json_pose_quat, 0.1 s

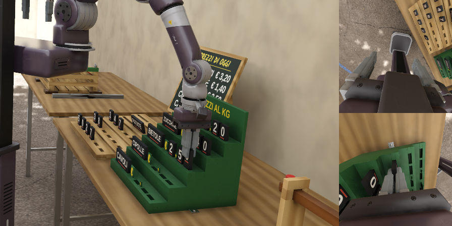R -3 -617 156, 0 0 -100, -70 71 0, 9. L 317 146 455, 0 0 -100, 0 -100 0, 94. Base. Camera -1201 -1001 545, 91 34 -22, 37 -92 9
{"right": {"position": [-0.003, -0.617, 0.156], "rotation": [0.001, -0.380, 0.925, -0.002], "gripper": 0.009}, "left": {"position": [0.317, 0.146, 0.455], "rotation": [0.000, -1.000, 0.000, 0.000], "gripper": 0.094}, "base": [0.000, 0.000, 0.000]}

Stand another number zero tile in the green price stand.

{"right": {"position": [-0.003, -0.617, 0.149], "rotation": [0.000, -0.380, 0.925, -0.002], "gripper": 0.000}, "left": {"rotation": [0.000, -1.000, 0.000, 0.001]}}
